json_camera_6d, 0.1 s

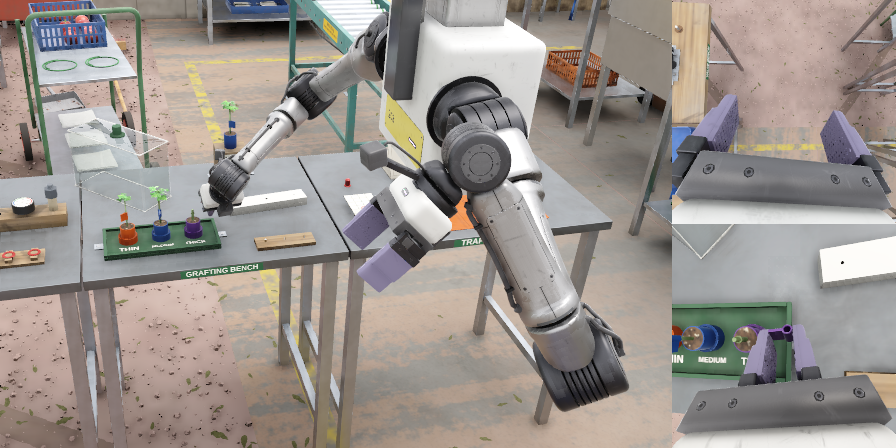R -300 -44 1877, -32 33 89, 90 -18 39, 22. L 37 36 912, -72 66 21, -15 -45 88, 94. Camera 1020, 5 -86 -51
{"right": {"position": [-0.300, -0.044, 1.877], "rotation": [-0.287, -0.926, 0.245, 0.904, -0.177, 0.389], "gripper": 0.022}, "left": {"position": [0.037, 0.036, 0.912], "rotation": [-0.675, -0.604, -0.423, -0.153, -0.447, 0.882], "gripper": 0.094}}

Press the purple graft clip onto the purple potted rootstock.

{"right": {"position": [-0.311, -0.048, 1.870], "rotation": [-0.381, -0.923, 0.055, 0.768, -0.283, 0.574], "gripper": 0.016}, "left": {"position": [0.037, 0.036, 0.912], "rotation": [-0.675, -0.604, -0.423, -0.152, -0.447, 0.882], "gripper": 0.094}}
